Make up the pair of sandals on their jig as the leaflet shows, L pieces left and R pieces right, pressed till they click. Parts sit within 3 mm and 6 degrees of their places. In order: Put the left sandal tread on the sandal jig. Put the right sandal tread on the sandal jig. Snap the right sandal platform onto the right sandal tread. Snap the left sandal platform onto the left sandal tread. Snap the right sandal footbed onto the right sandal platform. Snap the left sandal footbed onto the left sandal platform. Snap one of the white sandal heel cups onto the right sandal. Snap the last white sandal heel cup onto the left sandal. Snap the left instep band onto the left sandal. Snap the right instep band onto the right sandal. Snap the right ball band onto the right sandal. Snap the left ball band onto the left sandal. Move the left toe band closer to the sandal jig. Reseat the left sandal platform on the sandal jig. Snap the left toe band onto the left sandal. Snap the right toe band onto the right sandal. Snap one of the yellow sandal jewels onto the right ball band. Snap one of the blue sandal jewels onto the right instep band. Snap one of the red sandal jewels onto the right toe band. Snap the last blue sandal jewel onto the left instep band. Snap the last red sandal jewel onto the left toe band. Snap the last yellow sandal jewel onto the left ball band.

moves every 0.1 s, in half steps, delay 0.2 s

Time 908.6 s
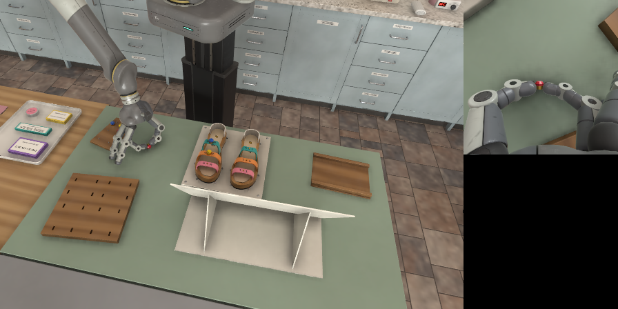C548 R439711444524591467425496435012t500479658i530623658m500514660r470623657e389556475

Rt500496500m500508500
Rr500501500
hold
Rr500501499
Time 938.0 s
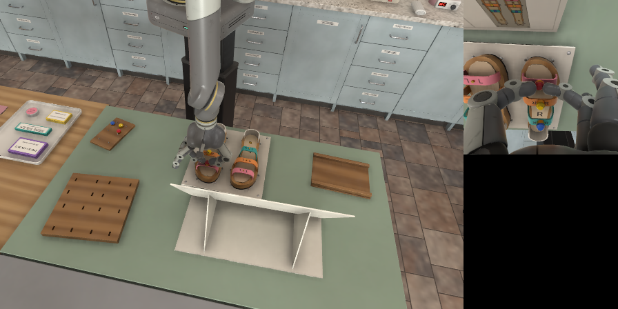C548 R494695414500600500402500519012t500479657i530595676m500515659r470596676e489531441

Rt500497501i500520488m500506501r500517490
Ri500519487r500516489
Ri500513490r500513490
Ri500509493r500510492
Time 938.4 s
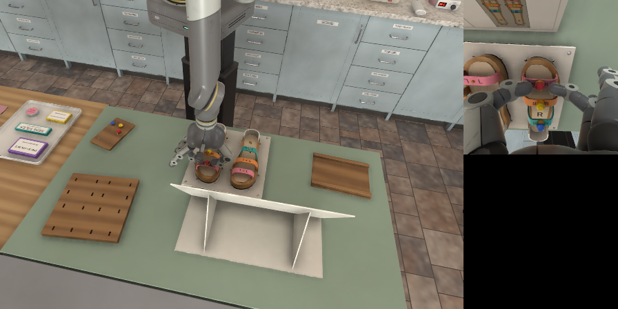C548 R495695414500600500402500519027t500473657i530612667m500524660r470612667e489531441

R500498502
R498486502i500505496r500503497
R497468504
R483460523i500502498
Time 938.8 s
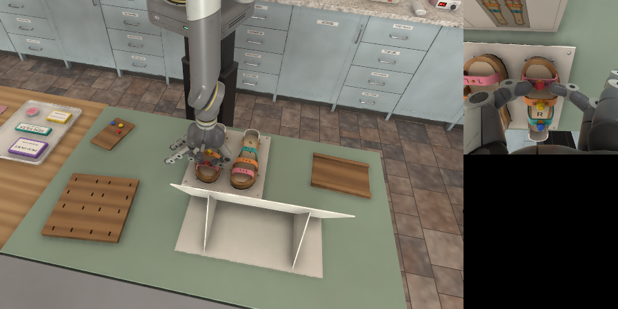C548 R494695414500600501402500519027t500473658i530622660m500524660r470624658e489530442

R463462552r500501499
R441472567500494500500
R422488570500488500500
R411500565500482500500
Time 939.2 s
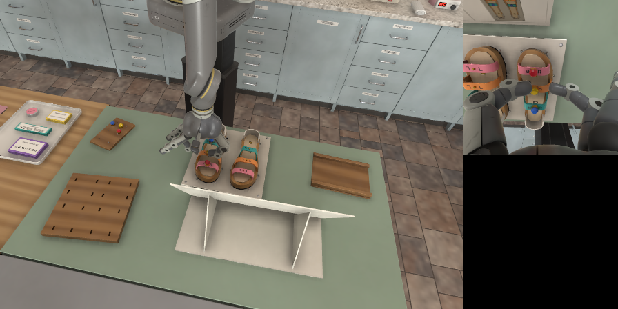C548 R489687422500600500402500519027t500473658i530625657m500524660r470624657e483521447

R406504560502478500500
R403506555502476500500
R401508553500476500500
R402510551500474500500
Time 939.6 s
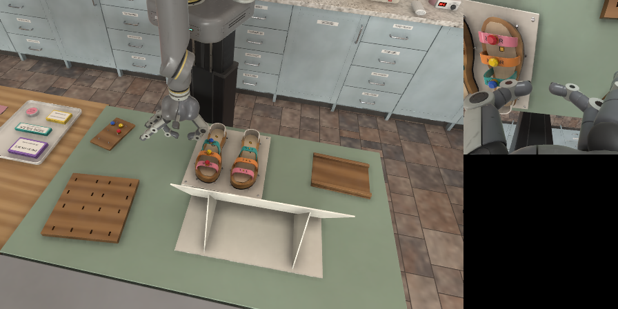C548 R469686436500600500400500503027t500473658i530625657m500524660r470625657e466519448

R402510551502474500500
R402510551502474500500
R402512549500474500500e424512513
R400512549500474502500e427514518
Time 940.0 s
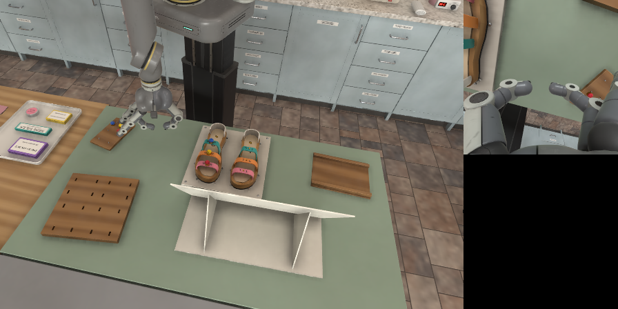C548 R447689448500600500401500483027t500473658i530625657m500524660r470625657e446521450

R400512549500474502500e421512527
R400512549500476500500e418514532
R402516549500476500500e417518536
R407522546500476502500e421524537
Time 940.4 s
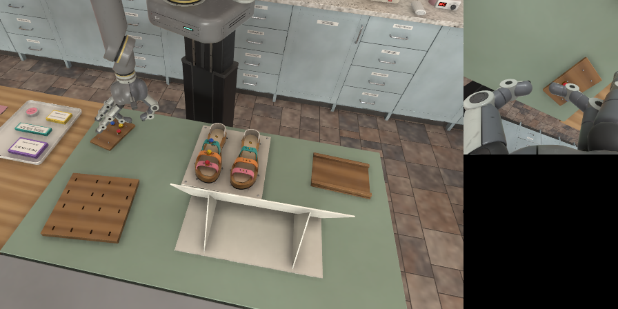C548 R424691459500600500407500463027t500473658i530625657m500524660r470625657e428524456

R416530542500476502500e428532532
R434532533500482500500e447534520
R461532521502490500500e472534498
R482522509e490524488
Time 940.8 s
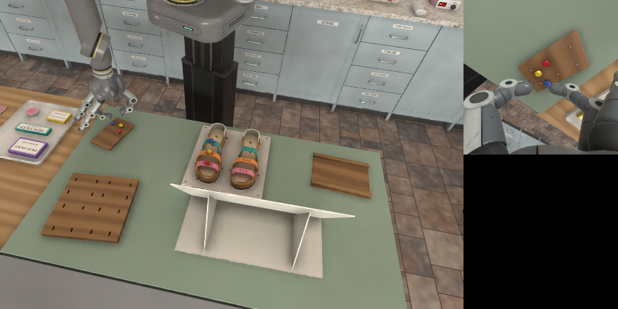C548 R405697469500600500416500446027t500473658i530625657m500524660r470625657e411531464

R496508501500500502500e502510488
hold
R500500500
hold
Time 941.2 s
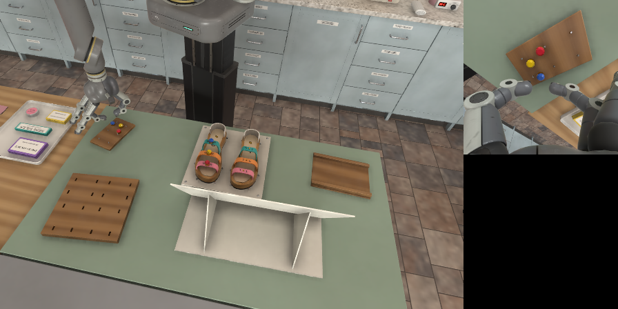C548 R401701471500600500418500443027t500473658i530625657m500524660r470625657e409534463

R498510498
R499526496
R498534498
R498532500
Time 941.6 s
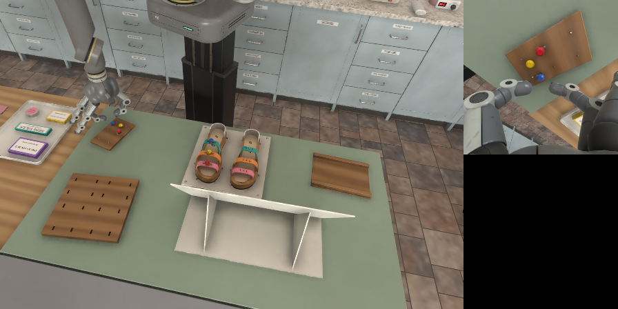C548 R401702471500600500418500443027t500473658i530625657m500524660r470625657e410535462

R500522500
hold
hold
hold
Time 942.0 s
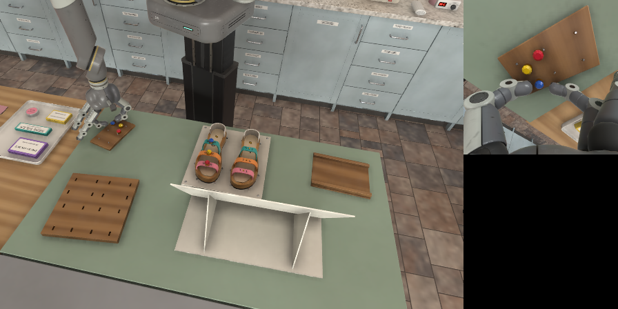C548 R401709470500600500418500443027t500473658i530625657m500524660r470625657e409542457

hold
Rt500505500m500495500
hold
Rt500505500m500495500
Rt500504500m500495500
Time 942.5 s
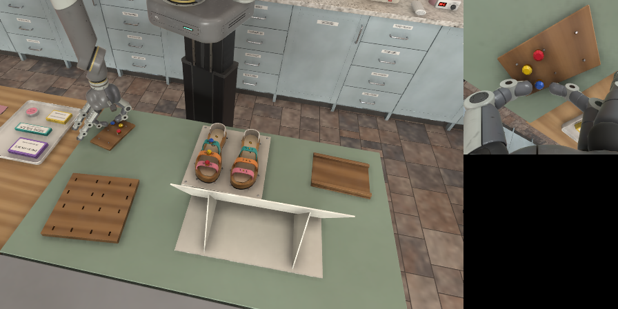C548 R401709470500600500417500444023t500475658i530625657m500522660r470625657e409542457

Rm500495500
Rt500503500m500495500
Rt500504500m500495500
Rt500504500m500495500
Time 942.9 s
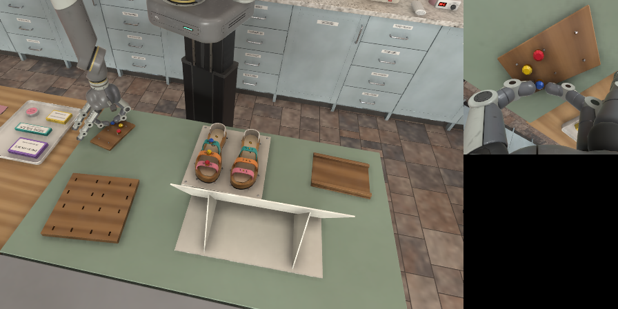C548 R401709470500600500417500444014t500479658i530625657m500517660r470625657e409542457

Rt500504500m500495500
Rt500500499m500498499
Rt500502497i500496503m500495496r500496503
Rt500504496i500493506m500492495r500493506
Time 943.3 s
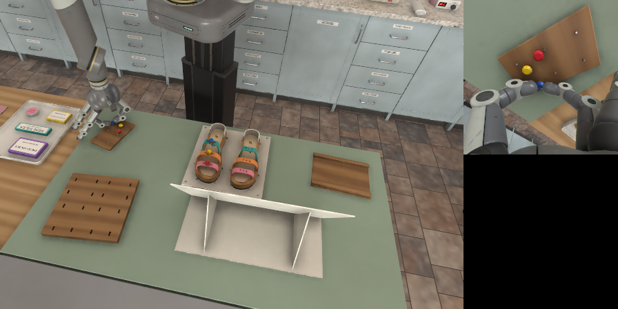C548 R401709470500600500417500444008t500482659i530625657m500513661r470625657e409542457

Ri500493506r500492506
Rt500506497i500492506m500492496r500492506
Ri500492506r500492506
Ri500492506r500492505
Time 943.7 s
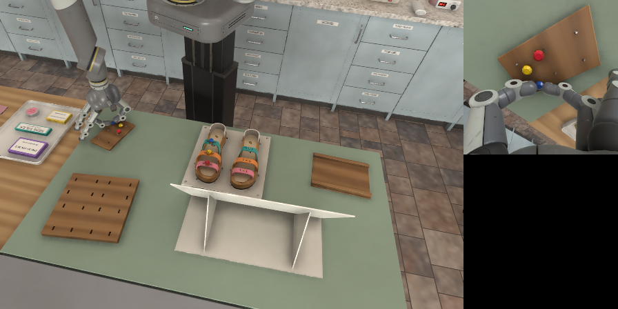C548 R401709470500600500417500444008t500481658i530617663m500513660r470616663e409542457

Ri500492505r500492505
R502490500i500492505r500492505
R502470500i500492505r500492504
R519456498500502500500i500492505r500492504
